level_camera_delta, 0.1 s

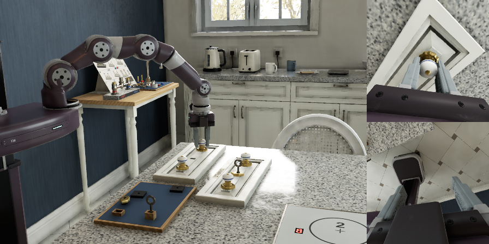R -482 265 957, 0 100 0, -50 0 -86, 94. L 56 503 1701, -1 100 0, 99 1 15, 32. Base. Camera 551, -1 24 97, 100 3 0

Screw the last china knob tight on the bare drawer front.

R500500500500500500500 L500499501501501500514 B500500500
